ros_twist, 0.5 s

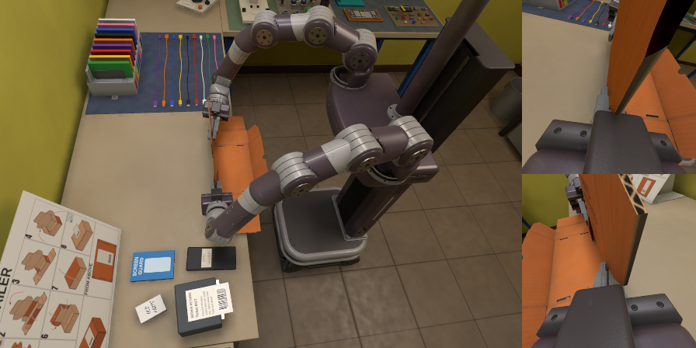R 547 -115 820, 23 89 -41, 97 -21 7, 6. L 546 94 811, -1 -91 -41, -100 1 0, 7. Base. Camera 560 641 1709, -16 -54 -83, -99 14 10

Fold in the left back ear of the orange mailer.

right_twist: {linear: {x: 0.000, y: 0.001, z: 0.000}, angular: {x: 0.00, y: 0.00, z: 0.00}}
right_gripper: {position: 0.000}
left_twist: {linear: {x: -0.006, y: 0.000, z: -0.006}, angular: {x: 0.00, y: -0.11, z: -0.01}}
left_gripper: {position: 0.002}
cmd_vel: {linear: {x: 0.000, y: 0.000}, angular: {z: 0.000}}
